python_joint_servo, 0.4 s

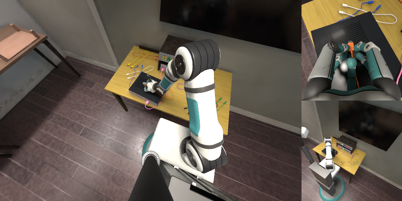R joints -41 42 122 -29 -32 155, 460 430 862, 34 63 -70, 25 -78 -58, 26, tips 0 -23 146, 21 -7 147, 12 16 146, 12 -17 93, -19 -7 146. Torso joints 714. Base. Camera -2 211 1637, 39 16 -91, 37 -93 0
arm.servo_j([-0.711, 0.734, 2.130, -0.513, -0.551, 2.704])
arm.gripper.move(0.026)
arm.move_thumb(0.000, -0.023, 0.146)
arm.move_index(0.021, -0.007, 0.147)
arm.move_middle(0.012, 0.016, 0.146)
arm.move_ring(0.012, -0.017, 0.093)
arm.move_little(-0.019, -0.007, 0.146)
torso.move(0.714)
base.move(0.000, 0.000, 0.000)

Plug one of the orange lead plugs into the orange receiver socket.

arm.servo_j([-0.693, 0.760, 2.071, -0.676, -0.540, 2.782])
arm.gripper.move(0.027)
arm.move_ring(0.012, -0.017, 0.094)
arm.move_little(-0.020, -0.007, 0.146)
